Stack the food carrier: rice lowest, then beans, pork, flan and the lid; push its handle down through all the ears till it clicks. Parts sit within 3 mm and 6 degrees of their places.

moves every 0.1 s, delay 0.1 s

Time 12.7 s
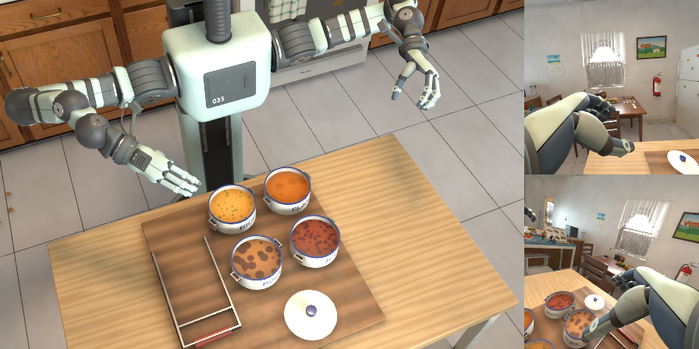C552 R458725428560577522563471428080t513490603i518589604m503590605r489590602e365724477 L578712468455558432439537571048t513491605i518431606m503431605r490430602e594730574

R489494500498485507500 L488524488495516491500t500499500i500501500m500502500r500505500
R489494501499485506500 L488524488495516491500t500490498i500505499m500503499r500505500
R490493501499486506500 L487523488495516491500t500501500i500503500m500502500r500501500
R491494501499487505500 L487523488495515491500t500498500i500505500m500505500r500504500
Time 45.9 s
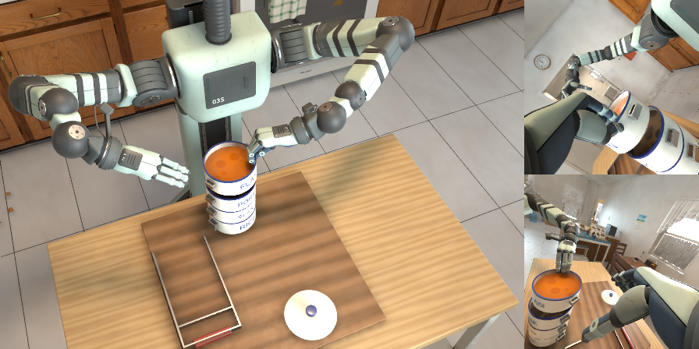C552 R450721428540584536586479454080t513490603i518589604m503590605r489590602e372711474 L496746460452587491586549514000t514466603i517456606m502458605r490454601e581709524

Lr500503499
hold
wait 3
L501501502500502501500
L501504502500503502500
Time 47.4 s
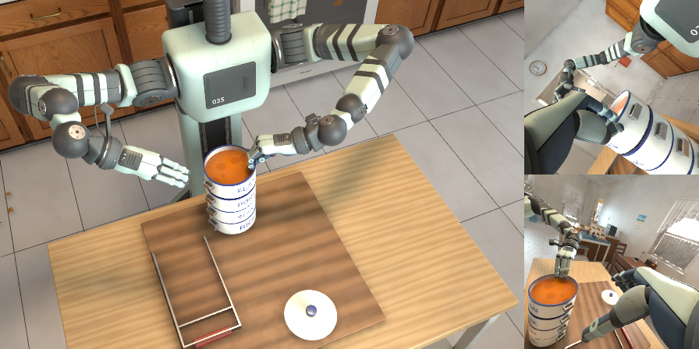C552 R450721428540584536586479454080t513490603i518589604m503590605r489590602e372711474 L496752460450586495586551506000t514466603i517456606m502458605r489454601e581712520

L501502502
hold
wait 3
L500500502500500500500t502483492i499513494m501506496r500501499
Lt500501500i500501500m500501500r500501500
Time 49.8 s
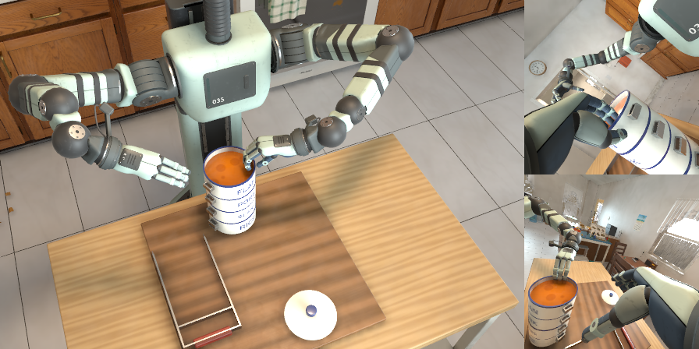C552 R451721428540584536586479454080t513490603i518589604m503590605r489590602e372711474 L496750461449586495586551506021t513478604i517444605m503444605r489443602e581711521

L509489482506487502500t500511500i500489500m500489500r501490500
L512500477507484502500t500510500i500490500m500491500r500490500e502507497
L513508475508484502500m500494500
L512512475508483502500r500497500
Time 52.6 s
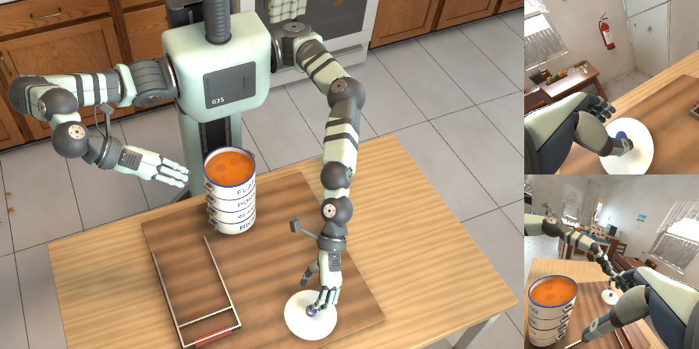C552 R450721428540584536586479454080t513490603i518589604m503590605r489590602e372711474 L528783387456588482464501593050t513492604i517429605m503429605r490429602e548729487

L501502501500499500500
L501499502
hold
hold
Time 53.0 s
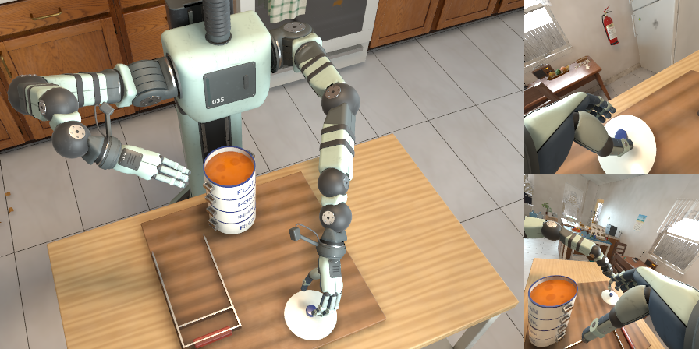C552 R450721429540584536586479454080t513490603i518589604m503590605r489590602e372711474 L528785386457588483463500593050t513492604i517429605m503429605r490429602e547730487

hold
L503508500t500495500i500504500m500503500r500503500
L506516498t500494500i500506500m500505500r500505500
L506521499t500494500m500505500r500505500
L503520501t500496500i500505500m500505500r500505500
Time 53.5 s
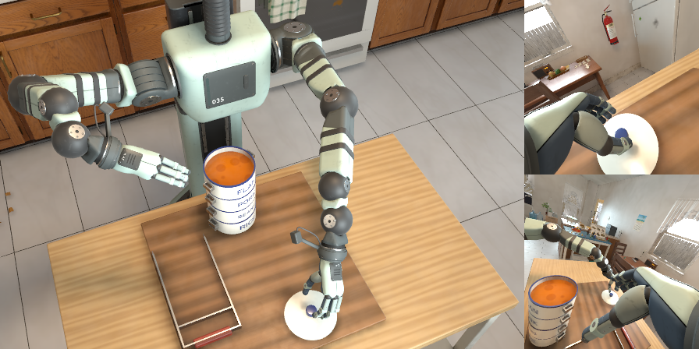C552 R450721428540584536586479454080t513490603i518589604m503590605r489590602e372711474 L530790385457588483463500593042t513487604i517434605m503433605r490433602e546734486

L501518502t500496500i500505500m500505500r500505500
L500516502t500496500m500505500r500505500
L500510503i500504500m500505500r500505500
Lt500497500i500504500m500505500r500505500
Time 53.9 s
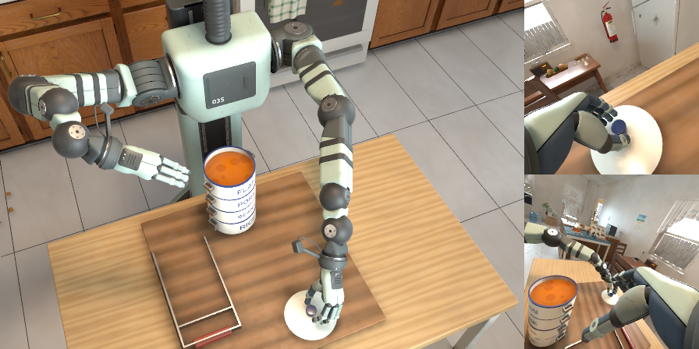C552 R450721428540584536586479454080t513490603i518589604m503590605r489590602e372711474 L530798385457588483463500593031t513483604i517439605m503439605r490439602e545738485

Lt500497500i500504500m500505500r500505500
Lt500496500i500504500m500505500r500505500
Lt500499500i500504500m500505500r500505500
Lt500501500i500504500m500505500r499505500
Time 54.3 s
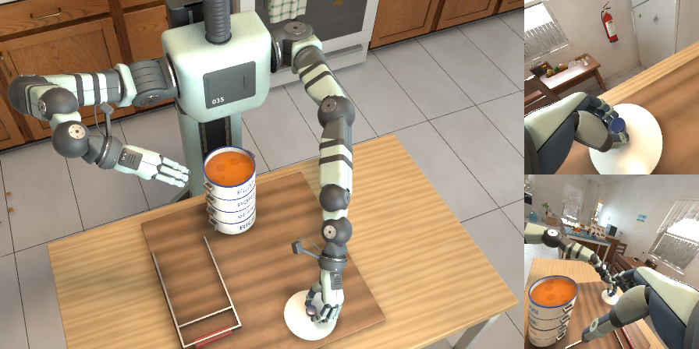C552 R450721429540584536586479454080t513490603i518589604m503590605r489590602e372711474 L530798385457588482463500593024t513481604i517444605m503445605r490443602e546738485

Li500504500m500505500r499505500
Li500504500m500500499r500505500
Lt500496499i500501499m500501499r500506500
Lt500488498i500503499m500503499r500504500
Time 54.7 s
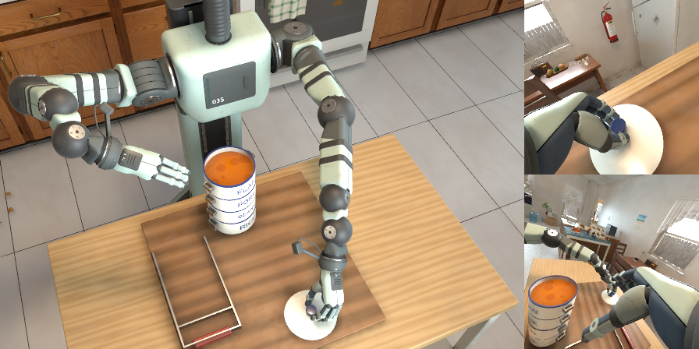C552 R450721428540584536586479454080t513490603i518589604m503590605r489590602e372711474 L530797384457588482463501593023t513482605i517447605m503448605r490449602e546738485

Lt501482496i500507498m500505499r500502500
L500499502t501482495i500509497m501506498r500500501
L500488502t501482495i500511496m501508497
L500474502t501485496i499510497r500502500
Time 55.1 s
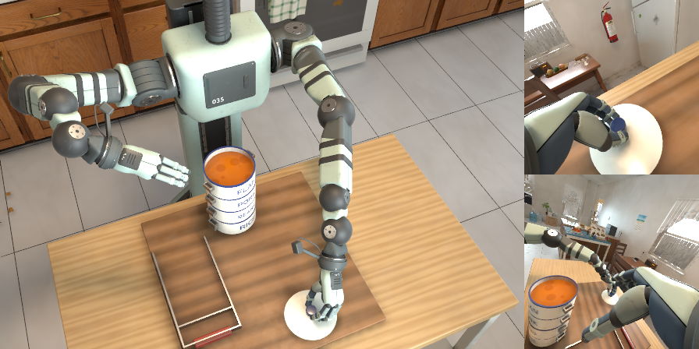C552 R450721428540584536586479454080t513490603i518589604m503590605r489590602e372711474 L530797385457588483463500593019t513479604i518447605m503448606r490451603e545737485

L501457502t501488497i499508498m500507498r500503499
L500448503t501487497m500506498
L500442503t501485496i500509497
L500442503t501483496i500510497m500507497
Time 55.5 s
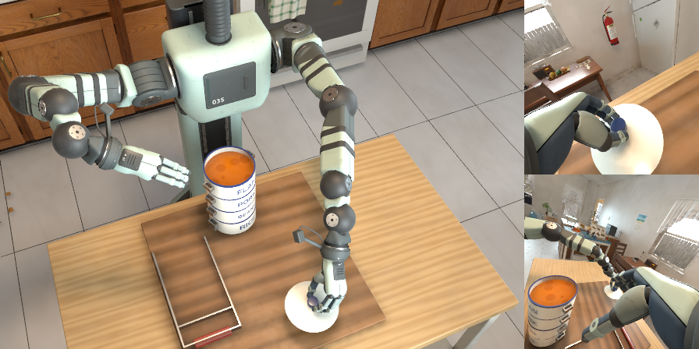C552 R450721428540584536586479454080t513490603i518589604m503590605r489590602e372711474 L530779385457588482463500593019t513479604i517447605m503448606r490454602e545725487

L500443502t501482495e480483499
L500443503e473486498
L497443507t501483495e474484500
L494445512e481480504
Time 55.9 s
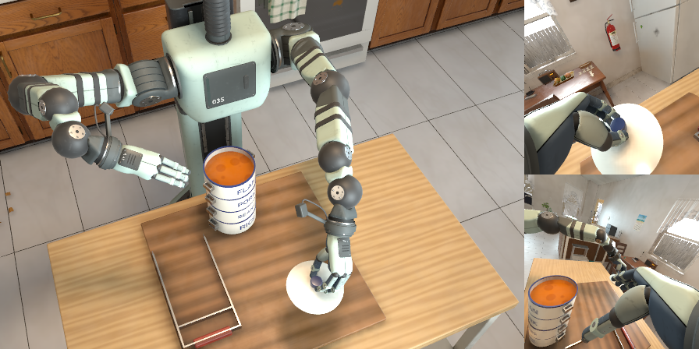C552 R450721428540584536586479454080t513490603i518589604m503590605r489590602e372711474 L530755385457588483463500593019t513479604i518447605m503448606r490454602e536717487

L488452523e500470513
L481462533500500501500
L476475541
L473486545
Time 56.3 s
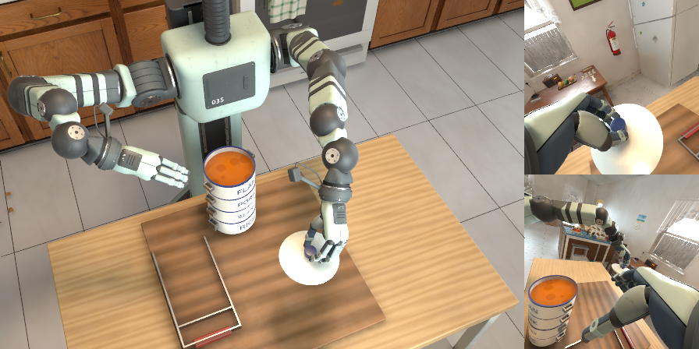C552 R450721428540584536586479454080t513490603i518589604m503590605r489590602e372711474 L523736394456588482463500593019t513479604i518447605m503448606r490454602e543703496

L470493547
L468498547e521490518
L468500547e516493515
L468499548e510491514
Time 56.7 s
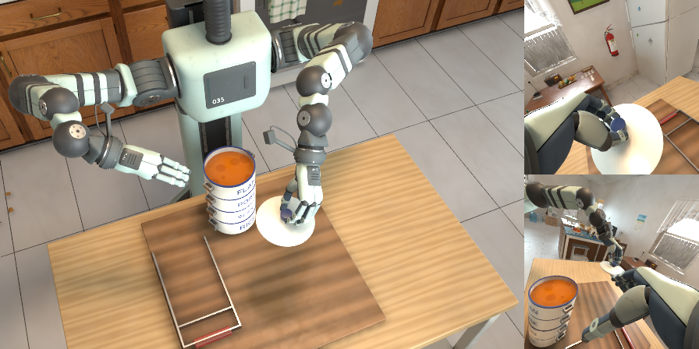C552 R450721428540584536586479454080t513490603i518589604m503590605r489590602e372711474 L510733414456588482462501593019t513479604i518447606m503448606r490454602e554697506

L469499548e505490512
L469499549
L468500549i499511496m501508496
L469501547
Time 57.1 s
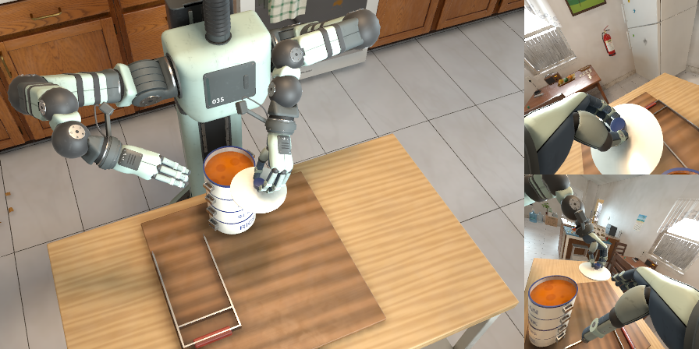C552 R450721428540584536586479454080t513490603i518589604m503590605r489590602e372711474 L496733435457588482463501593019t513479604i518447605m503448606r490454602e556692512

L471505544
L474509540
L481513529
L489515517
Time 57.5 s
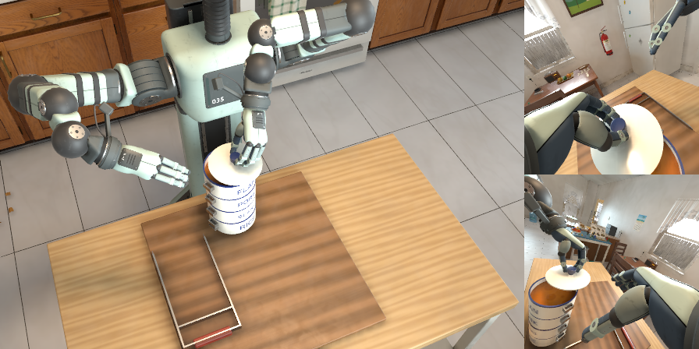C552 R450721429540584536586479454080t513490603i518589604m503590605r489590602e372711474 L484736452457588482463501593019t513479604i518448605m503449605r490454602e551687514

L496511509
hold
hold
hold
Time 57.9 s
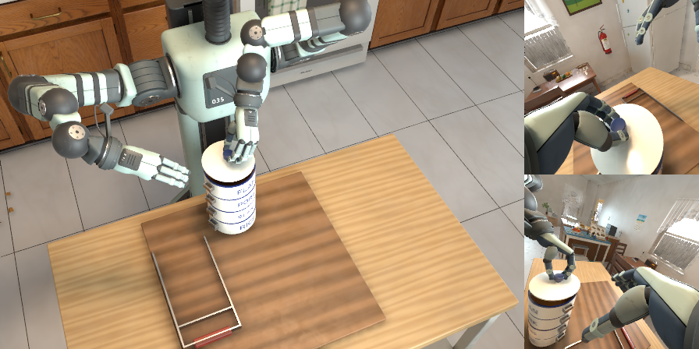C552 R450721428540584536586479454080t513490603i518589604m503590605r489590602e372711474 L482740455457588482463501593019t513479604i518448605m503449605r490454602e551687514

hold
hold
hold
L501505503500500498500e496498501
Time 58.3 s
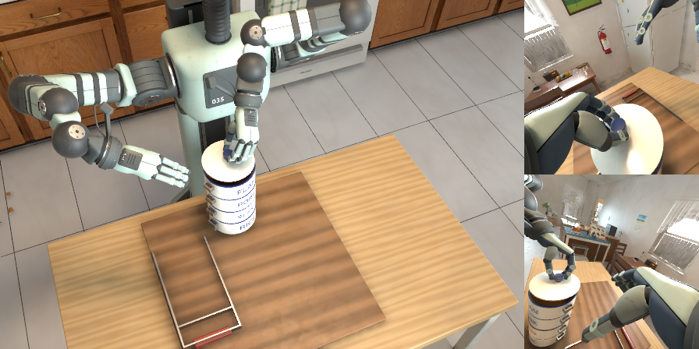C552 R450721428540584536586479454080t513490603i518589604m503590605r489590602e372711474 L482740455457588482463500593019t513479604i518448605m503449605r490454602e551687514

L501509504501500497500e493496502
L500509503e494496502
L500507502500500499500e496497501
L501506502e498499499
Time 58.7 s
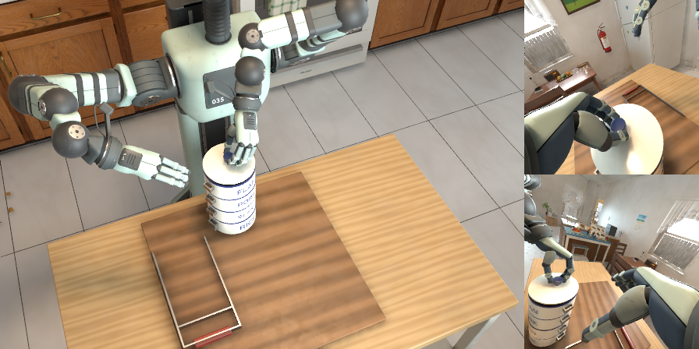C552 R450721428540584536586479454080t513490603i518589604m503590605r489590602e372711474 L482744456459590483463501593019t513479604i518448605m503449605r490454602e548686515

L501505502
L501503502
hold
hold
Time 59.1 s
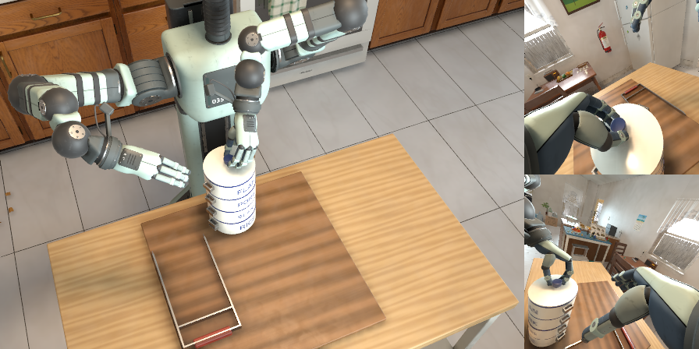C552 R450721428540584536586479454080t513490603i518589604m503590605r489590602e372711474 L483746456460590483463501593020t513480605i518447606m503449606r490454602e548686515

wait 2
Lt500491498i500505499m500504499
Lt499500500i500501500m500501500
Lt500501500i500499500m500499500r500499500
hold
Lt500500499i500499500m500499500r500498500
Lt500501500i500499500m500499500r500498500
Lt500504500i500495500m500494500r500494500
Lt499506500i500492500m500490500r500489500
Lt499503500r500488500
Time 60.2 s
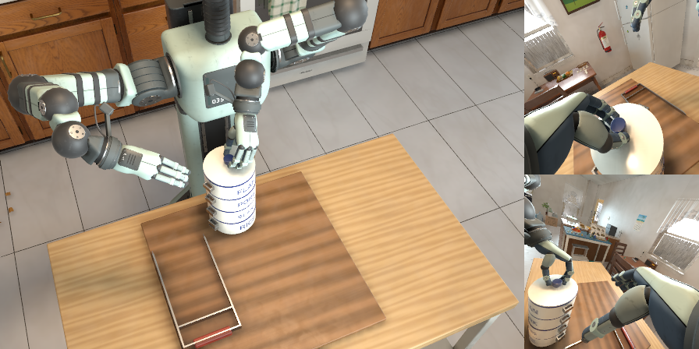C552 R450721428540584536586479454080t513490603i518589604m503590605r489590602e372711474 L483746456460590483463501593028t513484604i518443605m503444605r490449602e548686514

Lt499500500r500490500
Lt500498500
hold
hold
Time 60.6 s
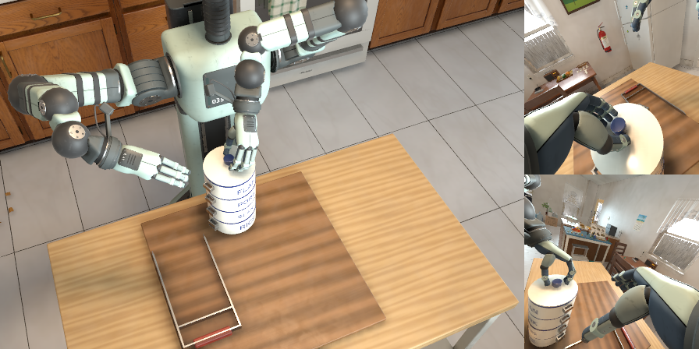C552 R450721428540584536586479454080t513490603i518589604m503590605r489590602e372711474 L483746456460590483463501593035t513484604i518438606m503437605r490437602e548686514

Lm501500500
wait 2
R504508494499503502500t500503501i500497501m500497500r500497500 L501487501
R508519485498506505500t500507501i500493501m500493500r500493500 L503473501
R512528477497509507500t500510501i500490501m500490500r500490500 L516465502
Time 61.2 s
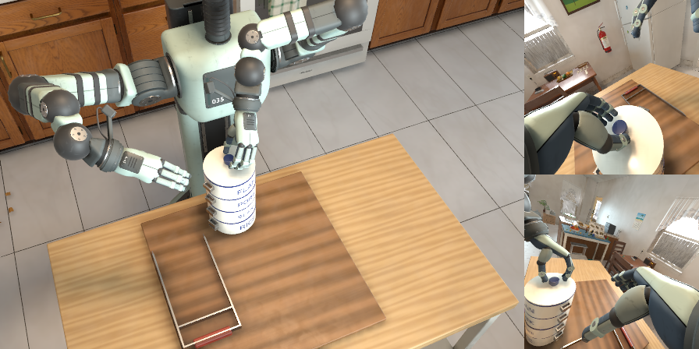C552 R452726425538586533585481451080t513493604i518585605m503586605r490586602e373711473 L483740456460590483463501593034t513484604i518438606m504437606r490437602e549684517

R515533472497511508500t500511500i500490500m500489500r500490500 L531465502
R517538469496513509500t500510500i500491500m500489500r500490500 L544469502
R517539468496513510500t500510500i500490500m500489500r500489500 L550475501
R515539467496514510500t500511500i500490500m500489500r500489500 L550479501e532511520
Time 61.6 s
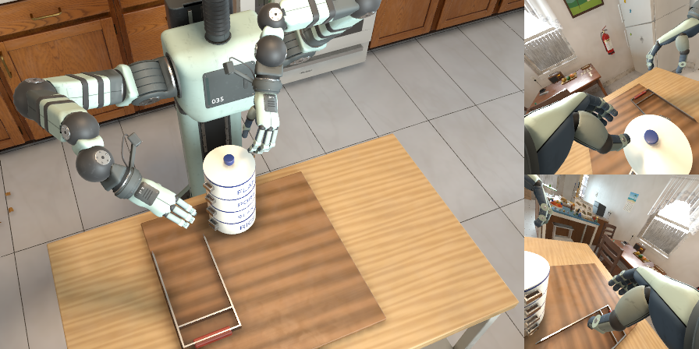C552 R458742411531592523577490437054t513506605i518572606m503572605r490573602e379710467 L499728456459590483463501593034t513484604i518438606m504437606r490437602e561684528

R515539466496514509500t500502500i500497500m500496500r500494500 L546482502e527512517
R515539466495514509500t500511499i500496500m500497500r500495500 L536486502
R515539467495513510500t500499500i500498500r500499500 L525490502
R515539467496513510500t500502500i500495500m500495500r500497500e534504478 L513495502
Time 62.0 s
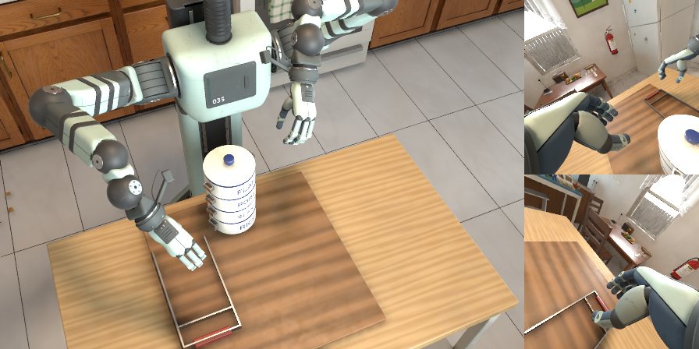C552 R464759396521597512564496423039t513515604i518566606m503567605r490566602e390709459 L515721456459590483463501593034t513484604i518438606m504437606r490437602e570688534

R516540466496514509500t500505499i500496499m500498499
R516540467496513509500t502522495i500488497m500494498 L501499501
R515540468495513509500t500501500i500499500m500499500r500499500 L500499501
R514538472496512508500t500506499i500496500m500497500
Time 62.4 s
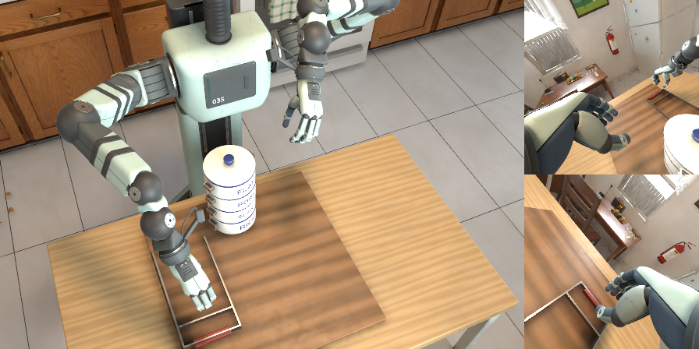C552 R470777381508600504548500413021t514526602i518558604m503561604r490564602e408712450 L516721456459590483463501593034t513484604i518438606m504437606r490437602e570688535

R512535476497510507500t499490502i500505501m500501501
R508530483497507505500
R504522491498504503500
R501512497499502501500
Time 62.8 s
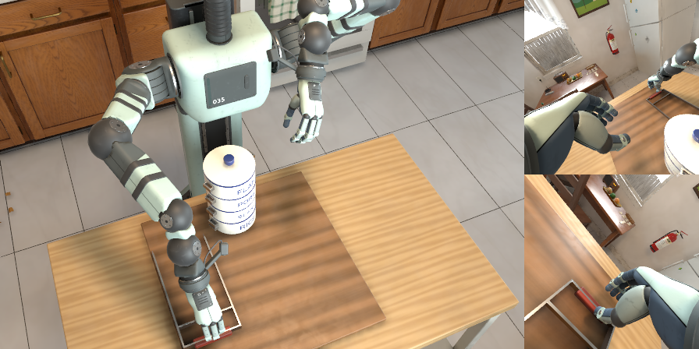C552 R474790372501600501539501408033t513517604i518562605m503562605r490563602e420719446 L517721456459590483463501593034t513484604i518438606m504437606r490437602e570688535

Rt500499500
hold
hold
hold
R498507498
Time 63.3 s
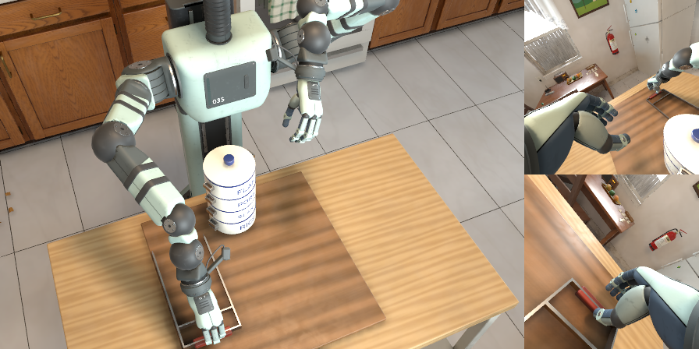C552 R474791372501600500538500408034t512516604i518562605m503562605r490563602e421719445 L516721456459590483463501593034t513484604i518438606m504437606r490437602e570688535

R496516496
R497520497500501500500
R499519499
R500516501
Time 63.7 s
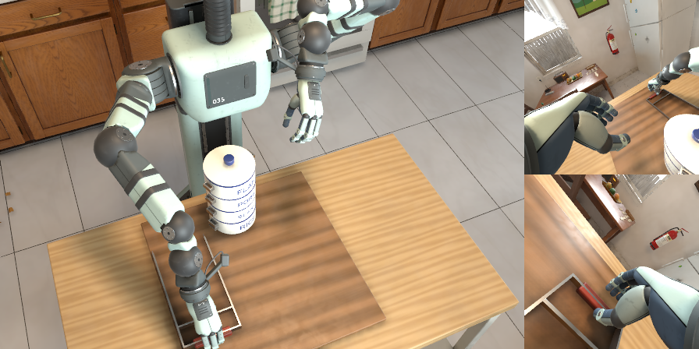C552 R473798370500600501537500407034t512516604i518562605m503562605r490563602e422724444 L516721456459590483463501593034t513484604i518438606m504437606r490437602e570688535

R499514502
R499508502
hold
R500501501
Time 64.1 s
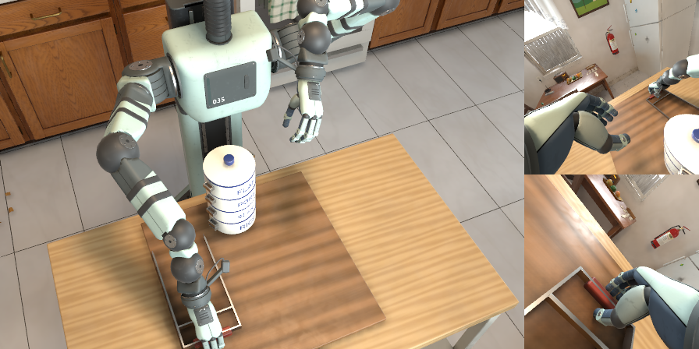C552 R473803371501600500537500407034t512516604i518562605m503562605r490563602e422726444 L516721456459590483463501593034t513484604i518438606m504437606r490437602e570688535

hold
Rt500501500i500499500m500499500r500498500
Rt500505500i500496500m500496500r500495500
Rr500495500
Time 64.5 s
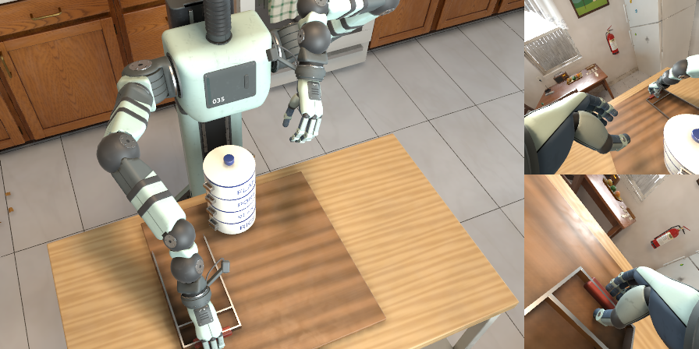C552 R473803370501600500537500407034t512516604i518562605m503562605r490562602e422726444 L516721456459590483463501593034t513484604i518438606m504437606r490437602e570688535

Ri500496500m500495500r500495500
Rt500505500i500496500m500495500r500495500
Rt500505500i500496500m500495500r500495500
Rt500506500i500496500m500495500r500495500
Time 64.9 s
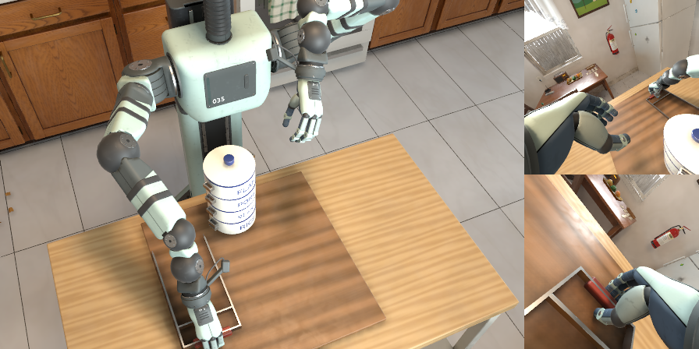C552 R473802371501600501537500407027t512517605i518556605m503556605r490556602e423726444 L516721456459590483463501593034t513484604i518438606m504437606r490437602e570688535

Rt500507499i500496500m500498500r500494500
Rt501508499i500496500m500501500r500500499
Rt501509499i500496500r500501499
hold
